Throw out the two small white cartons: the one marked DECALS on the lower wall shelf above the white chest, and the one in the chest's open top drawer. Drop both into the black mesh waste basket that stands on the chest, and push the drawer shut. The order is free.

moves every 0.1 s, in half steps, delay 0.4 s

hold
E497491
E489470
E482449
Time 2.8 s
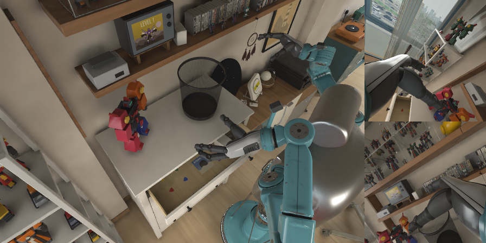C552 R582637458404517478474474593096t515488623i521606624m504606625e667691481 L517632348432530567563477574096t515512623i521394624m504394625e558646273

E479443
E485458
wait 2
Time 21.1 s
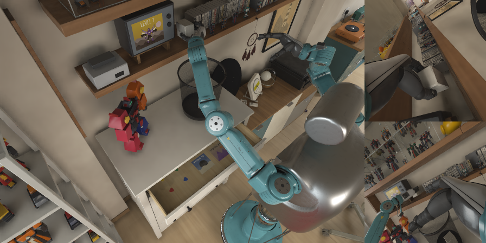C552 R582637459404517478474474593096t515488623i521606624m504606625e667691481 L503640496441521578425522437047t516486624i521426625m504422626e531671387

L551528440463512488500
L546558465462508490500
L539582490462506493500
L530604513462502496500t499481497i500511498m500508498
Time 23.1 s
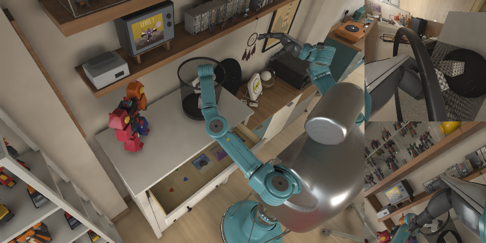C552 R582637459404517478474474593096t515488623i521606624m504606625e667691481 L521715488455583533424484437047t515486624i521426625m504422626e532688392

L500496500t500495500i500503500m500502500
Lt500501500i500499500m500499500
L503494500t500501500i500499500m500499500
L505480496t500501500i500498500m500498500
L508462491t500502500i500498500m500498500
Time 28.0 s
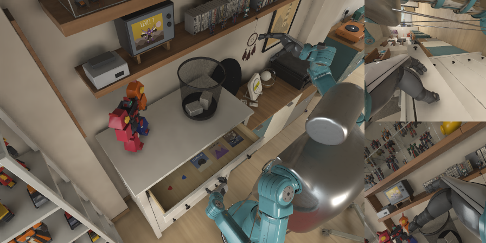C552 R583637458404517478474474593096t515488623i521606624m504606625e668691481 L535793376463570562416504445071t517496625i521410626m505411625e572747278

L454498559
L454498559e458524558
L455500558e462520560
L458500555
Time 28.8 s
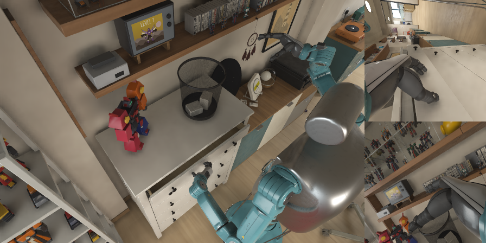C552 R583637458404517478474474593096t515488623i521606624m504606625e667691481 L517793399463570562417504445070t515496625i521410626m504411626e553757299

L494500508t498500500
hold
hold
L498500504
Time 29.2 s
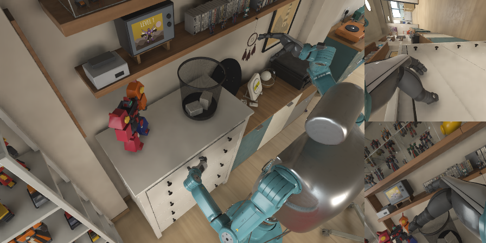C552 R582637458404517478474474593096t515488623i521606624m504606625e668691481 L512793407463570562417504445070t515496624i521410626m504410626e548758308

L495500507
L494500508
L492500509m500501500
L500500500
hold
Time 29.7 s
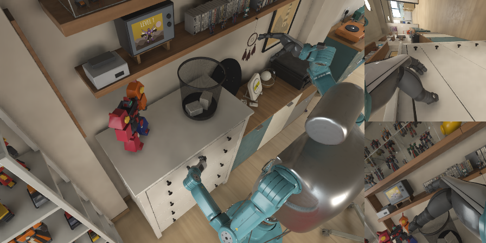C552 R583637458404517478474474593096t515488623i521606624m504606625e668691481 L511793407463570561417504445071t515496624i521410626m504410626e547758309

hold
Lt499500501
hold
hold
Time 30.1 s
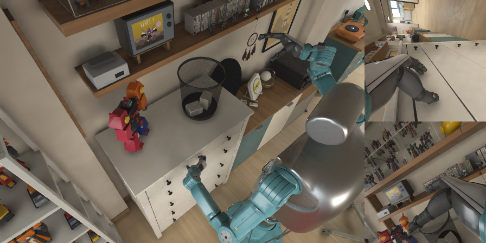C552 R583637458404517478474474593096t515488623i521606624m504606625e668691481 L511793408463569561417504445070t515496624i521410626m505410625e547758309

L509502495t499503500i500497500m500497500
L519502486t499510499i500491500m500491500
L537500473t501514498i500487499m500486499
L552500462t501513498i500488499m500486500
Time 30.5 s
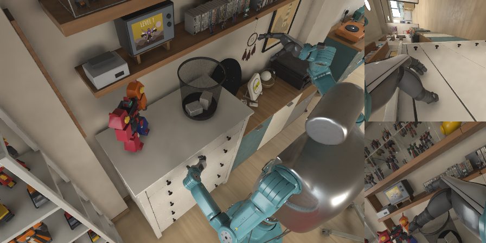C552 R583637458404517478474474593096t515488623i521606624m504606625e668691481 L511793408463569562417504445070t515496625i521410626m504411626e547758309

L561500457t501508499
L561500457
L555500462
L548500466
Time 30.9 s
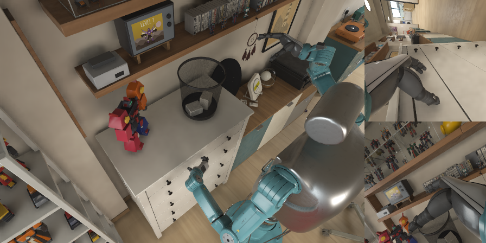C552 R582637459404517478474474593096t515488623i521606624m504606625e668691481 L515793405463569562417504445088t514504624i521401625m504402626e550758305

L534500475
L522500483
L510500494
hold
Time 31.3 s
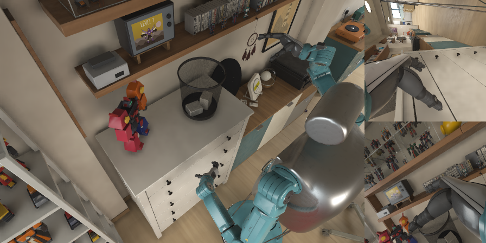C552 R582637458404517478474474593096t515488623i521606624m504606625e668691481 L528793396463569562417504445096t515512623i521395624m504393626e559756294

L500500500
hold
hold
hold
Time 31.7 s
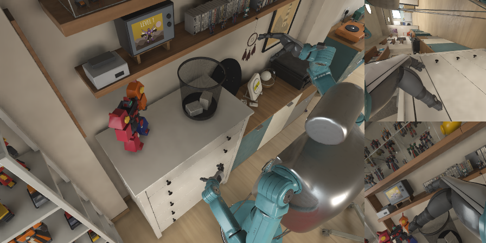C552 R582637458404517478474474593096t515488623i521606624m504606625e668691481 L533793392463569562417504445096t515512623i521395624m504393626e563755290

hold
hold
hold
hold
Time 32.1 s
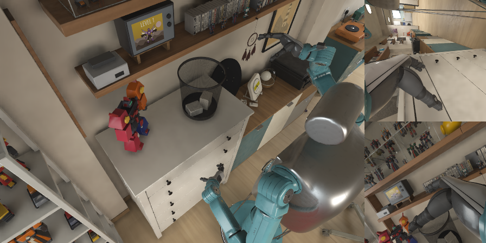C552 R582637458404517478474474593096t515488623i521606624m504606625e668691481 L533793392463569562417504445096t515512623i521395624m504393626e563755290

hold
hold
hold
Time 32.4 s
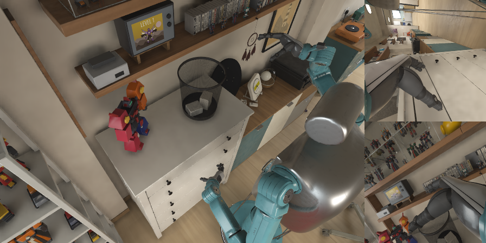C552 R582637458404517478474474593096t515488623i521606624m504606625e668691481 L533793392463570562417504445096t515512623i521395624m504393626e563754290

hold
hold
hold
hold
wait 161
done
